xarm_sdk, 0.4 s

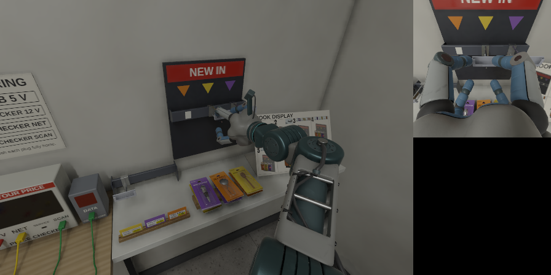R 599 99 347, 90 39 -21, 15 -71 -69, 63, tips 0 -41 157, 41 0 157, 0 42 157, -41 0 158. Base. Camera 30 163 608, 87 1 -50, 1 -100 0
arm.set_servo_cartesian([599.2, 99.4, 346.9, -106.9, -43.8, -54.5])
arm.set_gripper_position(336)
arm.move_thumb(0.0, -40.9, 157.0)
arm.move_index(41.3, 0.0, 157.4)
arm.move_middle(0.0, 41.5, 157.5)
arm.move_ring(-41.4, 0.0, 157.6)
base.move(0.0, 0.0, 0.0)

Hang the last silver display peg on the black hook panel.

arm.set_servo_cartesian([563.9, 178.5, 296.3, -112.2, -42.7, -50.5])
arm.set_gripper_position(338)
arm.move_thumb(0.0, -40.4, 157.3)
arm.move_middle(0.0, 42.2, 157.5)
arm.move_ring(-42.0, 0.0, 157.5)
base.move(0.2, 0.0, 0.0)
